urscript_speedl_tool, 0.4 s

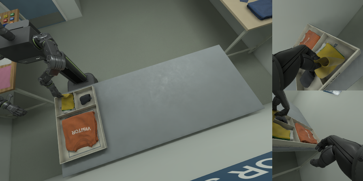R -1038 995 204, 33 93 -18, 82 -38 -44, 34, tips 12 16 105, 18 63 105, 3 63 105, -11 63 102, -23 65 92. L -795 1051 371, 13 98 12, -22 -9 97, 0, tips 9 -37 104, 19 -43 106, 3 -51 106, -10 -57 102, -23 -64 92. Base. Camera 1187, -6 93 35, 100 7 0

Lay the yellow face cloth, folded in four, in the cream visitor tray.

speedl(in_tool([0.000, 0.000, 0.000, 0.00, 0.00, 0.00]), a=5) # right
rq_move(147) # right
set_thumb([0.000, 0.000, 0.000]) # right
set_index([0.000, 0.000, 0.000]) # right
set_middle([0.000, 0.000, 0.000]) # right
set_ring([0.000, 0.000, 0.000]) # right
set_little([0.000, 0.000, 0.000]) # right
speedl(in_tool([-0.010, -0.073, 0.002, -0.20, -0.16, 0.03]), a=5) # left
rq_move(255) # left
set_thumb([0.000, 0.000, 0.000]) # left
set_index([0.000, 0.000, 0.000]) # left
set_middle([0.000, 0.000, 0.000]) # left
set_ring([0.000, 0.000, 0.000]) # left
set_little([0.000, 0.000, 0.000]) # left
set_base([0.000, 0.000, 0.000])
